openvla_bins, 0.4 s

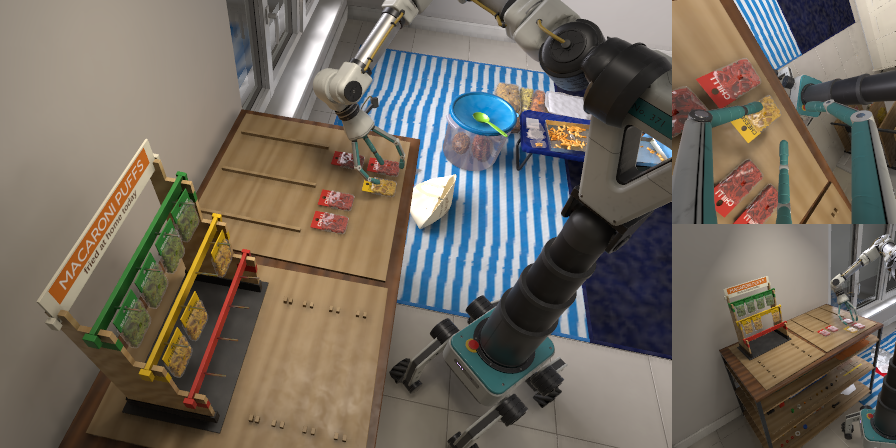R 140 -153 1296, 51 63 59, 23 56 -80, 75, tips 0 -44 200, 38 22 200, -38 22 200. Base. Camera 1020, 4 -62 -79

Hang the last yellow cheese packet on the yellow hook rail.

128 136 141 128 129 127 109 128 128 128 128 128 128 128 128 128 128 128 128
